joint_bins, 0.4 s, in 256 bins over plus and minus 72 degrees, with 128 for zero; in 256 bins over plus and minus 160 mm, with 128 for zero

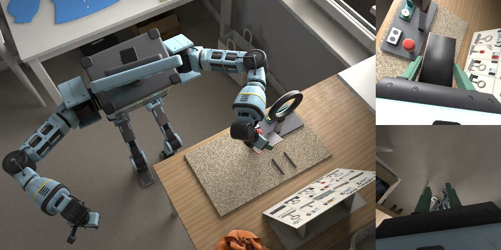R joints 122 69 -90 99 -90 90 61, 501 -422 878, 0 0 -100, -51 -86 0, 34. L joints 142 45 -112 98 -104 104 -32, 558 376 952, 9 56 -82, 97 12 19, 70. Torso joints 351. Base. Camera 1034 -176 2267, -47 20 -86, 48 88 -5

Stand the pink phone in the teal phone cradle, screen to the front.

128 128 128 128 128 128 128 78 136 155 138 168 137 124 173 140 128 128 128 128
